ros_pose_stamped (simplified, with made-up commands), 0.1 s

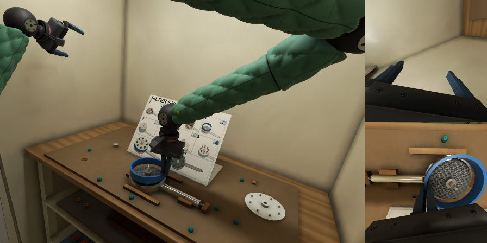R 387 -490 79, 0 0 -100, 29 96 0, 5. L 666 -44 472, 93 -31 -22, 0 58 -82, 110. Base. Camera -244 -488 486, 95 -6 -32, -2 -99 12
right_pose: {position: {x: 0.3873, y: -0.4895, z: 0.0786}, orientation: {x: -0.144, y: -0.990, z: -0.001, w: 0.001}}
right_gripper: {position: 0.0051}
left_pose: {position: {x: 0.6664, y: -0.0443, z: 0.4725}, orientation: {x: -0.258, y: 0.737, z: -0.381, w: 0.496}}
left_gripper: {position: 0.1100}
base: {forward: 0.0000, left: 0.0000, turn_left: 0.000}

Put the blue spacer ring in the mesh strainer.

right_pose: {position: {x: 0.3871, y: -0.4893, z: 0.0740}, orientation: {x: -0.144, y: -0.990, z: -0.001, w: 0.000}}
right_gripper: {position: 0.0005}
left_pose: {position: {x: 0.6652, y: -0.0442, z: 0.4730}, orientation: {x: -0.258, y: 0.737, z: -0.381, w: 0.495}}
